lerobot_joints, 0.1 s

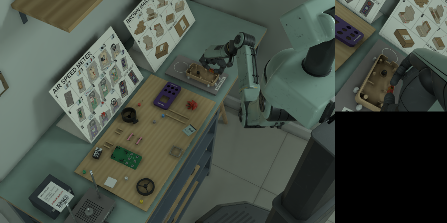R joints 37 24 79 31 -82 -54, 624 -266 836, 0 1 -100, 95 32 0, 10, tips 23 35 129, 24 74 131, 8 54 76, -14 52 67. Torso joints 665. Base. Camera -284 667 2288, 47 -35 -81, -61 -79 -1
{"j1.pos": 37.0, "j2.pos": 24.4, "j3.pos": 78.7, "j4.pos": 30.8, "j5.pos": -81.7, "j6.pos": -54.2, "grip.pos": 9, "thumb_x.pos": 22.5, "thumb_y.pos": 34.9, "thumb_z.pos": 129.3, "index_x.pos": 23.6, "index_y.pos": 74.2, "index_z.pos": 131.4, "middle_x.pos": 8.3, "middle_y.pos": 53.8, "middle_z.pos": 75.8, "ring_x.pos": -13.6, "ring_y.pos": 51.7, "ring_z.pos": 67.0, "t1.pos": 664.6, "forward.pos": 0.0, "left.pos": 0.0, "turn_left.pos": 0.0}

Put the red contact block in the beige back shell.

{"j1.pos": 37.1, "j2.pos": 24.1, "j3.pos": 77.1, "j4.pos": 30.2, "j5.pos": -79.3, "j6.pos": -54.6, "grip.pos": 0, "thumb_x.pos": 22.5, "thumb_y.pos": 39.6, "thumb_z.pos": 127.0, "index_x.pos": 24.6, "index_y.pos": 68.3, "index_z.pos": 129.0, "middle_x.pos": 8.3, "middle_y.pos": 53.0, "middle_z.pos": 76.4, "ring_x.pos": -13.6, "ring_y.pos": 50.8, "ring_z.pos": 67.5, "t1.pos": 664.6, "forward.pos": 0.2, "left.pos": 0.0, "turn_left.pos": 0.0}
